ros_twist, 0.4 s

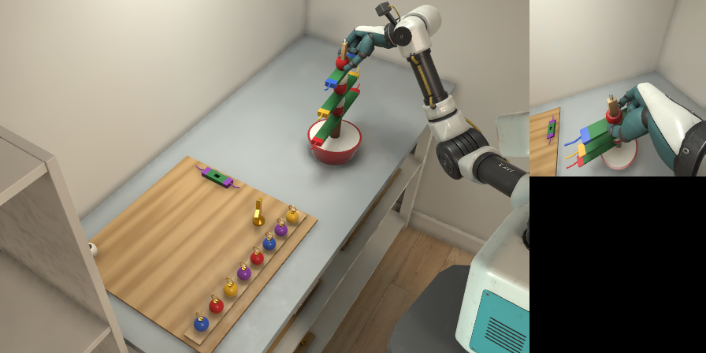R 667 -381 305, 32 53 -78, 86 -51 1, 19, tips 15 23 125, 15 70 125, 7 45 63, -10 43 57, -22 42 51. Base. Camera -2 634 1074, 49 -52 -70, -73 -68 0

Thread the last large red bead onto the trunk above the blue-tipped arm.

twist: {linear: {x: 0.000, y: 0.000, z: 0.000}, angular: {x: 0.00, y: 0.00, z: 0.00}}
gripper: {position: 0.019}
thumb: {thumb_x: -0.001, thumb_y: -0.021, thumb_z: 0.003}
index: {index_x: -0.002, index_y: 0.022, index_z: 0.005}
middle: {middle_x: 0.000, middle_y: 0.000, middle_z: 0.000}
ring: {ring_x: 0.000, ring_y: 0.000, ring_z: 0.000}
little: {little_x: 0.000, little_y: 0.000, little_z: 0.000}
cmd_vel: {linear: {x: 0.000, y: 0.000}, angular: {z: 0.000}}
